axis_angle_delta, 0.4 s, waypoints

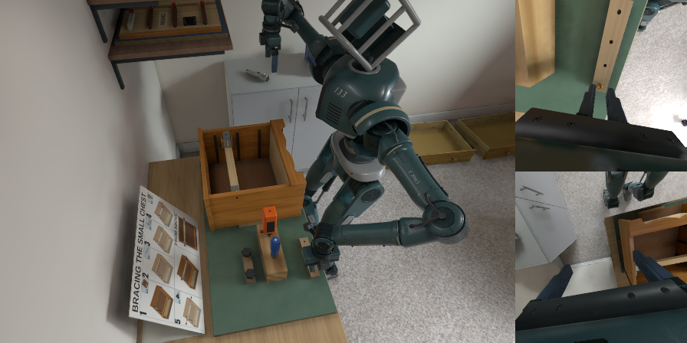R 275 -274 1216, -1 0 -100, 0 100 0, 110. L 259 434 851, 0 0 -100, -100 0 0, 20. Base. Camera 533 853 1850, -12 -66 -75, -98 18 0

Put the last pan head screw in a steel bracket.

right position: 0.0 0.0 0.0
left position: 0.2 0.1 -2.3; rotation: 0.71 -0.03 -0.70 0.7
base: 0.0 0.0 0.0
